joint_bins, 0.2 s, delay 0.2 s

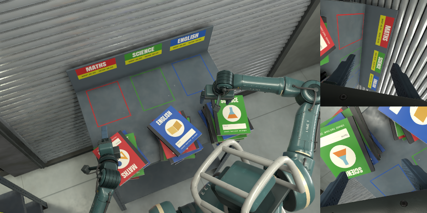R joints 106 42 -102 103 -85 85 -97, 473 -180 1099, 10 -4 -99, 39 92 1, 100. L joints -1 61 8 139 40 -60 -56, 466 297 1148, 89 -16 -43, 42 -8 90, 66. Torso joints 484. Base. Camera -15 287 2302, 41 -18 -90, -37 -93 2

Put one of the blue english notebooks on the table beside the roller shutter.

124 132 132 126 134 123 123 152 133 127 119 129 115 120 133 153 128 128 128 128
